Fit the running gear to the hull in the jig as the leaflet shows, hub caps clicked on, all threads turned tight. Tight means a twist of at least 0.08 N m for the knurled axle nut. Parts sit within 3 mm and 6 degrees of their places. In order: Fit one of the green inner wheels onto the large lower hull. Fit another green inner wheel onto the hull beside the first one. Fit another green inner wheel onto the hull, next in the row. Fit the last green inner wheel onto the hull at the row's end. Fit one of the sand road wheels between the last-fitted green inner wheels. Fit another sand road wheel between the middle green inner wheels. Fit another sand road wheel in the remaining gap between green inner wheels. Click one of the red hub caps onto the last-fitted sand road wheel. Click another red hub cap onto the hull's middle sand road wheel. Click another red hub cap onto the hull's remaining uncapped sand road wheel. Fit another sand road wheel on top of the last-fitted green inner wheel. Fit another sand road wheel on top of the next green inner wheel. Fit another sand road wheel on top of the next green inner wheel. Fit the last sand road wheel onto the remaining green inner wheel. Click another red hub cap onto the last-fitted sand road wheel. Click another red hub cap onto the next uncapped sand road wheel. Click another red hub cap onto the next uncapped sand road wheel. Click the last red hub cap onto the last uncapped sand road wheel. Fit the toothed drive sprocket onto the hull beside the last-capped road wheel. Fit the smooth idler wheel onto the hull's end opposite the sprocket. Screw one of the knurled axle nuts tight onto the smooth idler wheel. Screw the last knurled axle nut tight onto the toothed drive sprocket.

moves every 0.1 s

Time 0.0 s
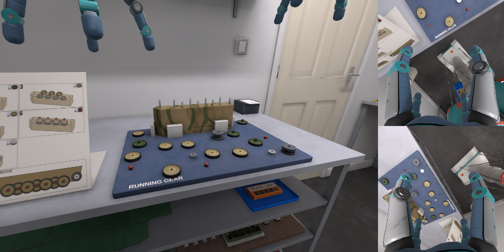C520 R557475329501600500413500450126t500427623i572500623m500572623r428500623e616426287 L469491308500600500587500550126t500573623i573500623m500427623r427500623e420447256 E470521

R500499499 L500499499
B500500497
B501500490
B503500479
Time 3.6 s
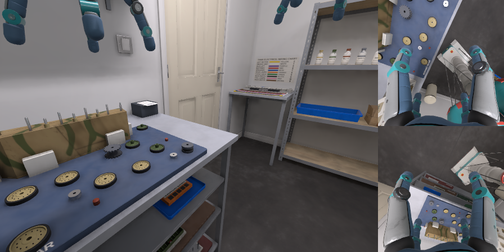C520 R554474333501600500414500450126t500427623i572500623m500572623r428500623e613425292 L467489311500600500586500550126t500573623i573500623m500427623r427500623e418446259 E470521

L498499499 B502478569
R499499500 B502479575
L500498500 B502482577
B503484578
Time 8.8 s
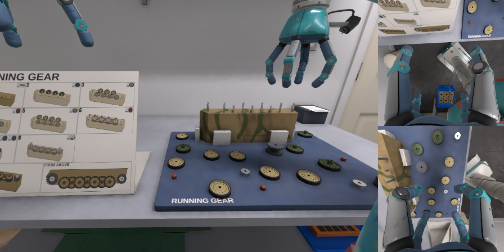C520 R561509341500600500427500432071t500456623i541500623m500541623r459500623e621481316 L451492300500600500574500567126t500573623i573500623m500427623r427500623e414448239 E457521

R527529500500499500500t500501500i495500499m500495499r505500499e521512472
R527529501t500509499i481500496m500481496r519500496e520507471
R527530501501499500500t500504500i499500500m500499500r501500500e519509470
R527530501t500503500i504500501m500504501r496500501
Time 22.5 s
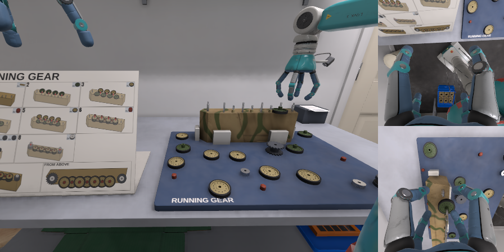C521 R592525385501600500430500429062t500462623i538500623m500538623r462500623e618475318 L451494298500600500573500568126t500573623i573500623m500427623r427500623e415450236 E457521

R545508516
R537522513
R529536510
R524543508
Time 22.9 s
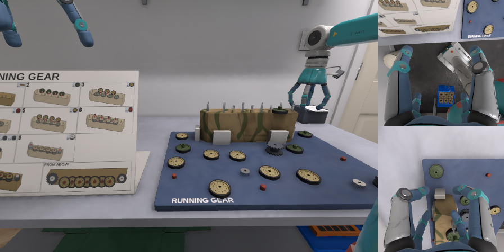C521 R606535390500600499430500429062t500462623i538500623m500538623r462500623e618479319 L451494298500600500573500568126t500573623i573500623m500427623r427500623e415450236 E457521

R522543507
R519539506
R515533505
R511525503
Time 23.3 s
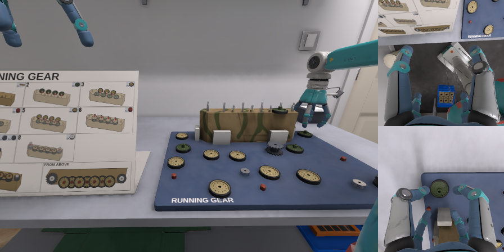C521 R614554393500600499430500429062t500462623i538500623m500538623r462500623e615490321 L451494298500600500573500568126t500573623i573500623m500427623r427500623e415450236 E457521

R507517502
R503509501
R501504500
R501501500
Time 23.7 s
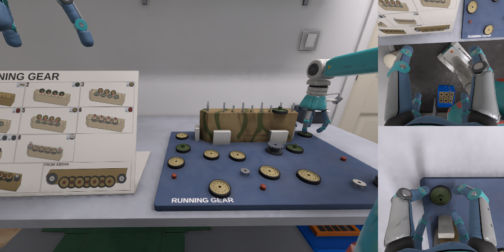C521 R615558394501600499430500429062t500462623i538500623m500538623r462500623e613493322 L451494298500600500573500568126t500573623i573500623m500427623r427500623e415450236 E457521

hold
hold
R500499499
R500501499
R501503499
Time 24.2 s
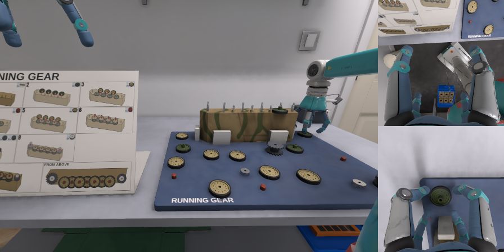C521 R615559394501600499430500429062t500462623i538500623m500538623r462500623e613493322 L451494298500600500573500568126t500573623i573500623m500427623r427500623e415450236 E457521

R501504499
R501504500
R501504500
R500504499
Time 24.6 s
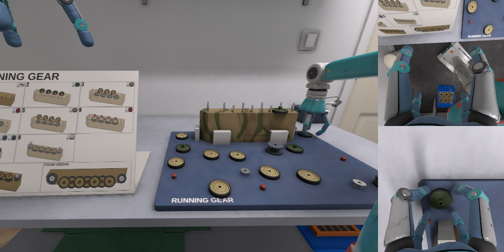C521 R616562394501600499430500429062t500462623i538500623m500538623r462500623e613495323 L451494298500600500573500568126t500573623i573500623m500427623r427500623e415450236 E457521

R500503499
R501503500
R501504500
R501504500
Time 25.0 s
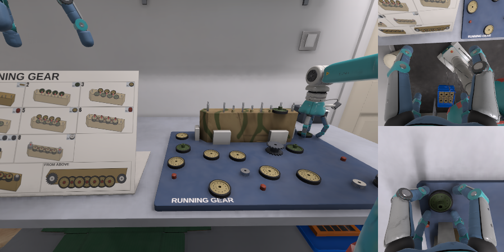C521 R616564394501600499430500429062t500462623i538500623m500538623r462500623e612496323 L451494298500600500573500568126t500573623i573500623m500427623r427500623e415450236 E457521

R501504499
R500504499
R500499499
hold
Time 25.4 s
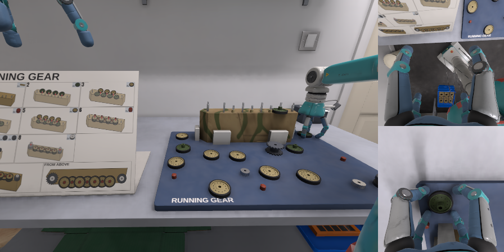C521 R616564394500600499430500429062t500462623i538500623m500538623r462500623e612497323 L451494298500600500573500568126t500573623i573500623m500427623r427500623e415450236 E457521

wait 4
Rt500503500i497500500m500497500r503500500
Rt500504500i495500500m500495500r505500500
R501498500t500504500i495500500
Rt500504500i495500500m500495500r505500500
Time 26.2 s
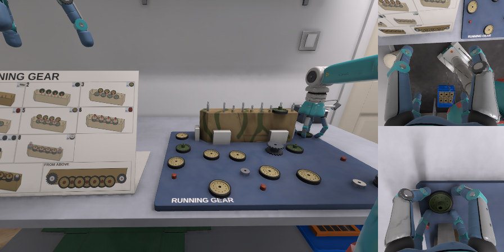C521 R616564394500600499430500429055t500466623i534500623m500534623r465500623e612496323 L451494298500600500573500568126t500573623i573500623m500427623r427500623e415450236 E457521

Rt500504500i495500500m500495500r505500500
Rt500504500i495500500m500495500r505500500
Rt500504500i495500500m500495500r505500500
Rt500504500i498500500m500498500r502500500
Rt500503499i495500498m500495498r505500498
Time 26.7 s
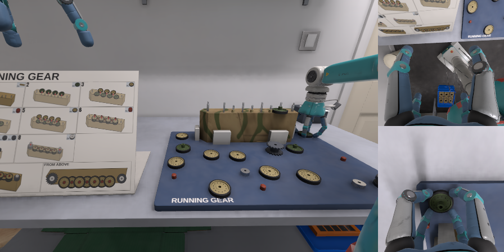C521 R616564394501600499430500429046t500470623i530500624m500530624r470500623e612496323 L451494298500600500573500568126t500573623i573500623m500427623r427500623e415450236 E457521

Rt500506498i489500496m500489496r511500496
R500499499t500510496i484500494m500484494r516500494
Rm500485495r515500495
hold
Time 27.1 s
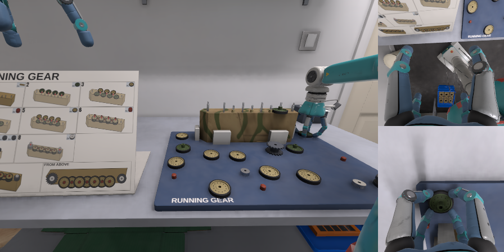C521 R616564393501600499430500429044t500471623i528500623m500529622r471500623e612496323 L451494297500600500573500568126t500573623i573500623m500427623r427500623e415450236 E457521

hold
hold
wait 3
R500493500
R500486499
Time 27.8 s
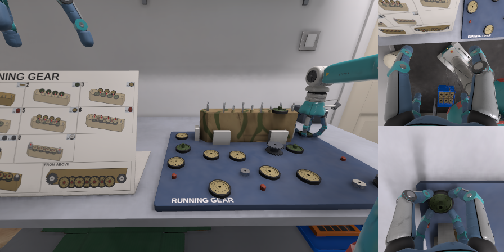C521 R616563394501600499430500429044t500471623i528500623m500529622r471500623e612496323 L451494298500600500573500568126t500573623i573500623m500427623r427500623e415450236 E457521

R496475498
R491466497
R485457496
R481452495500499501500
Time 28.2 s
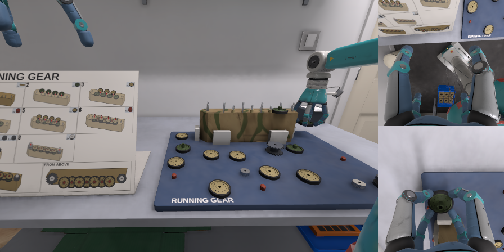C521 R612550393501600500430500429044t500471623i528500623m500529622r471500623e616487321 L451494298500600500573500568126t500573623i573500623m500427623r427500623e415450236 E457521

R479449494e505471495 Le500500500
R477451493e503473496
R470458492e500477499
R462467490e498483501
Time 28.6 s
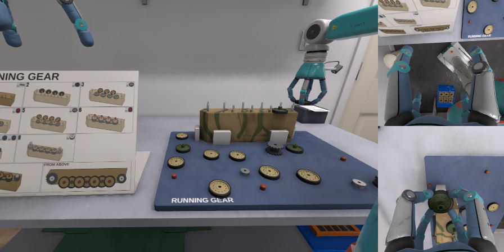C521 R601529390500600500431500428044t500471623i528500623m500529622r471500623e617474319 L451494297500600500573500568126t500573623i573500623m500427623r427500623e415450236 E457521

R454480487
R450492486
R449498486
R449498487
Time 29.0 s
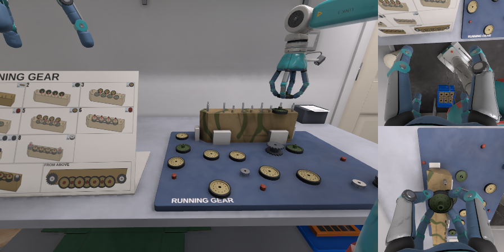C521 R580524384501600500431501428044t500471623i528500623m500529622r471500623e615470321 L451494298500600500573500568126t500573623i573500623m500427623r427500623e415450236 E457521

R455498488
R464498490499500501500
R475500493
R485501496
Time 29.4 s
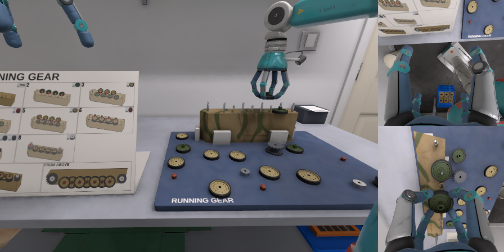C521 R564524380501600499431500428044t500471623i528500623m500529622r471500623e611471325 L451494298500600500573500568126t500573623i573500623m500427623r427500623e415450236 E457521

R493502498
R498503498
R501503499
R501502500
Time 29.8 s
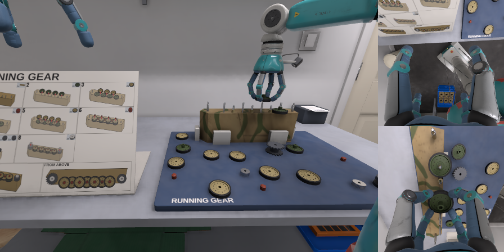C521 R562526379501600499431500428044t500471623i528500623m500529622r471500623e610472326 L451494298500600500573500568126t500573623i573500623m500427623r427500623e415450236 E457521

R501500500
hold
hold
hold
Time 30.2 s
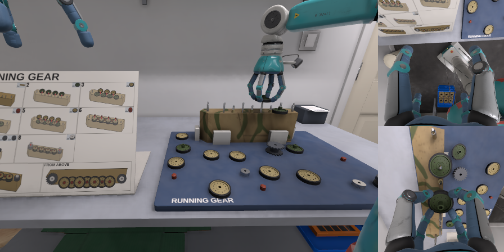C521 R562526379500600499431500428044t500471623i528500623m500529622r471500623e610472326 L451494298500600500573500568126t500573623i573500623m500427623r427500623e415450236 E457521

hold
R501500500
R501502500
R500504499
R500504499
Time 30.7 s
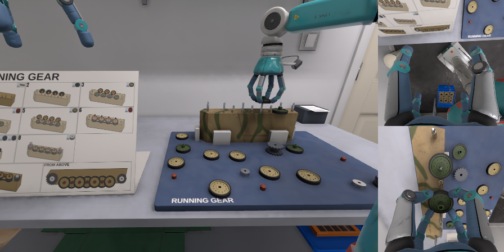C521 R562528379500600499431500428044t500471623i528500623m500529622r471500623e610473326 L451494298500600500573500568126t500573623i573500623m500427623r427500623e415450236 E457521

R501504499
R501504499
R501504499
R501504499
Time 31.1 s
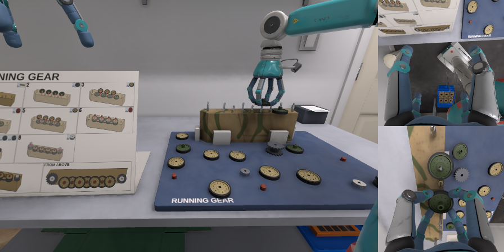C521 R562530379500600499431500428044t500471622i528500623m500529622r471500623e610474326 L451494298500600500573500568126t500573623i573500623m500427623r427500623e415450236 E457521

R501504499
R501504499
R501504499
R501504500
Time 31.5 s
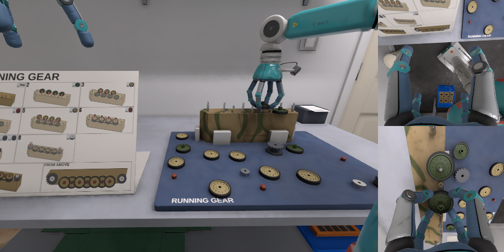C521 R562532379500600499431499428044t500472622i528500623m500529622r471500623e610475326 L451494298500600500573500568126t500573623i573500623m500427623r427500623e415450236 E457521

R501504500
R501503499
R501504499
R501504499
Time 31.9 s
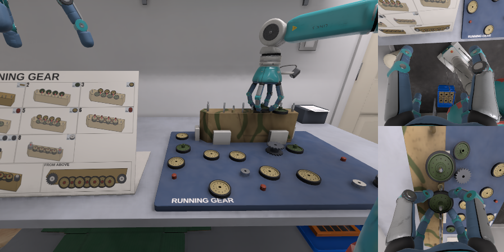C521 R562534379500600499431500428044t500472622i528500623m500529623r471500623e610476326 L451494297500600500573500568126t500573623i573500623m500427623r427500623e415450236 E457521

R501504499
R501504499
R501504499
R501502500
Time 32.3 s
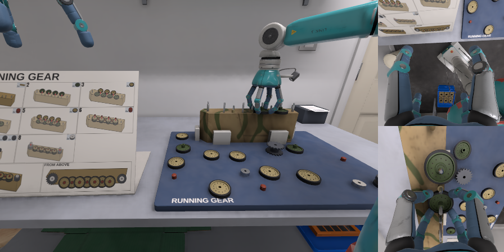C521 R562536379500600499431500428044t500472622i528500623m500529623r471500623e610477326 L451494298500600500573500568126t500573623i573500623m500427623r427500623e415450236 E457521

R501501499
R501499499
hold
hold
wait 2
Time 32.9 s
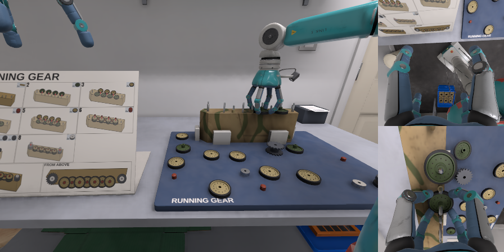C521 R562536379500600499431500428044t500472622i528500623m500529623r471500623e610477326 L451494297500600500573500568126t500573623i573500623m500427623r427500623e415450236 E457521

hold
Rt500506499i491500498m500491498r509500498
R501498499t500501500i498500500m500498500r502500500
Rt500499500i501500500m500501500r499500500
R500498500t500498500i502500500m500502500r498500500
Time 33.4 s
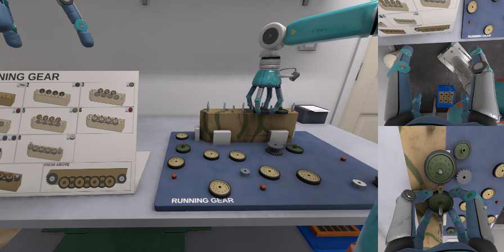C521 R562536379500600499431500428047t500470623i529500623m500530623r469500623e610477326 L451494298500600500573500568126t500573623i573500623m500427623r427500623e415450236 E457521

R500493500t500497500i503500500m500503500r497500500
R499487499t500494500i507500500m500506500r494500500
R492478497t500494500i507500500m500506500
R482474495t500495500i506500500m500505500r496500500
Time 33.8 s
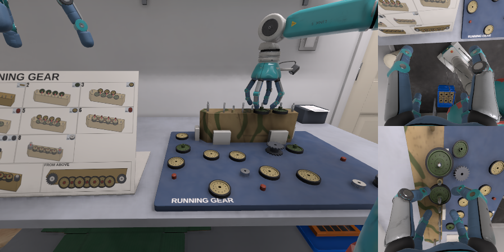C521 R559530379500600499431500428059t500464623i536500623m500536623r464500623e610475326 L451494297500600500573500568126t500573623i573500623m500427623r427500623e415450236 E457521

R468478492
R456487489
R449493488r499500500
R448496488
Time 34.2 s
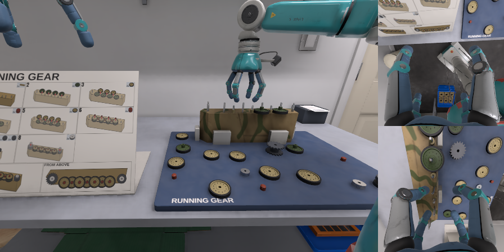C521 R540525374501600499431500428062t500462623i538500623m500538623r463500623e601481333 L451494298500600500573500568126t500573623i573500623m500427623r427500623e415450236 E457521

R448498488e465517519
R450501488e465509517
R453509489e465513514
R455519489
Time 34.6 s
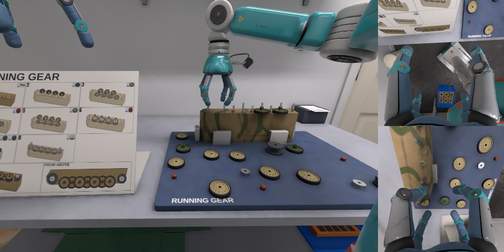C521 R518528369501600499431500428062t500462623i538500623m500538623r462500623e585488341 L451494298500600500573500568126t500573623i573500623m500427623r427500623e415450236 E457521

R458527490
R462531490
R468537491
R474541493
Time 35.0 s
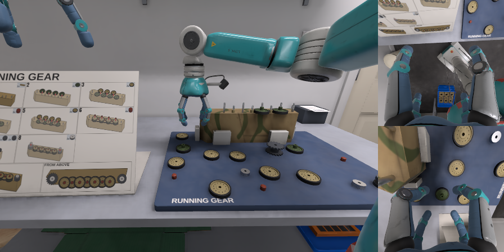C521 R502543365501600499430500428062t500462623i538500623m500538623r462500623e571498343 L451494298500600500573500568126t500573623i573500623m500427623r427500623e415450236 E457521

R480540495
R485535496501500500500
R490526497
R494517498
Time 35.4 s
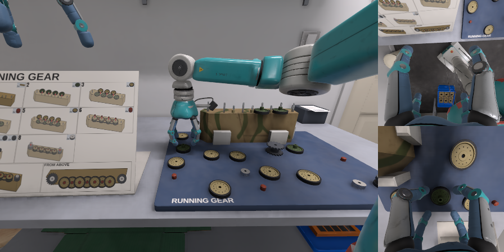C520 R498554366501600500429500429062t500462623i538500623m500538623r462500623e566504342 L451492300500600500574500567126t500573623i573500623m500427623r427500623e414448239 E457521

R498509499
R500505499
hold
hold
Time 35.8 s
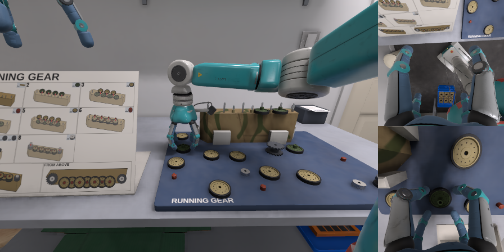C521 R495560364501600500430500428062t500462623i538500623m500538623r462500623e564507341 L451494298500600500573500568126t500573623i573500623m500427623r427500623e415450236 E457521

hold
R500499499
R500502499
R501503500
R501503500
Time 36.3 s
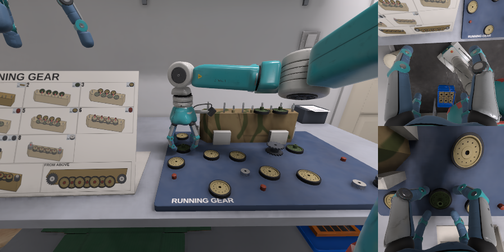C521 R495561364501600500430500428062t500462623i538500623m500538623r462500623e564508341 L451494298500600500573500568126t500573623i573500623m500427623r427500623e415450236 E457521

R500503500
R500504499
R500504499
R501504499
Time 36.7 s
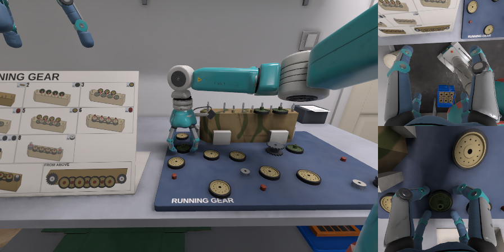C520 R497561366501600500429500429062t500462623i538500623m500538623r462500623e565507341 L451492300500600500574500567126t500573623i573500623m500427623r427500623e414448239 E457521

R501503500
R500503500
R500498499
Rm500501500
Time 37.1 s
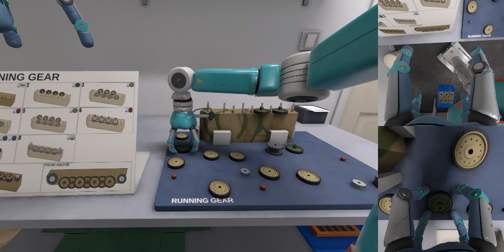C521 R495564364501600500430500428062t500462623i538500623m500538623r462500623e564509340 L451494298500600500573500568126t500573623i573500623m500427623r427500623e415450236 E457521

hold
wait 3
R500499500t500503500i497500500m500497500r503500500
Rt500505500i495500500m500495500r505500500
R500498500i495500500r505500500
